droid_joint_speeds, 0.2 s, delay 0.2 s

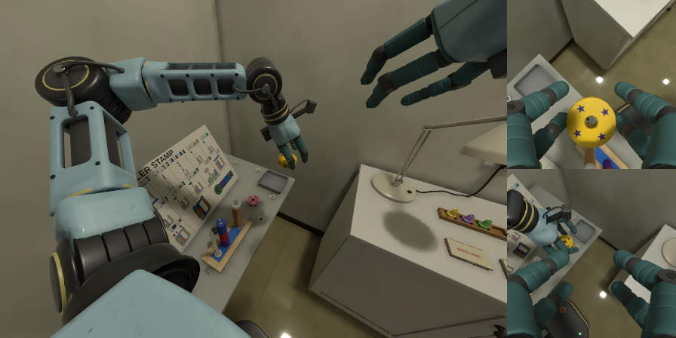R joints 131 19 -80 85 -69 76 -63, 447 76 533, 42 50 -76, 76 -65 0, 42, tips 19 -29 131, 19 29 131, -19 29 131, -19 -28 131. L joints -29 119 46 116 -67 64 -80, 480 221 320, 36 -25 -90, -58 -82 0, 44, tips 19 30 131, 19 -30 131, -19 -31 131, -19 31 131. Torso joints 658. Base. Head 40 41. Camera 117 58 606, 57 49 -66, 65 -76 0

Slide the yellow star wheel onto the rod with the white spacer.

[0.00, -0.02, -0.01, -0.03, 0.00, 0.00, -0.01, 0.63, 0.000, 0.000, 0.000, 0.000, 0.000, 0.000, 0.000, 0.000, 0.000, 0.000, 0.000, 0.000, -0.01, -0.01, 0.00, -0.02, 0.00, 0.00, -0.02, 0.61, 0.000, 0.000, 0.000, 0.000, 0.000, 0.000, 0.000, 0.000, 0.000, 0.000, 0.000, 0.000, 0.000, -0.041, -0.226, 0.59, 0.00, 0.00]
